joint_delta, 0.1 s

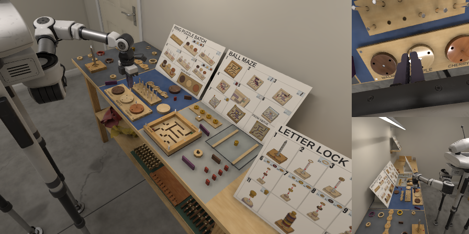R joints -76 104 85 129 76 85 127, 604 66 86, 1 0 -100, 0 -100 0, 5. Torso joints 612. Base. Camera 181 -800 696, 49 57 -66, 78 -63 4

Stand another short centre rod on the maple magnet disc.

R486501491552493493462495 B500500500
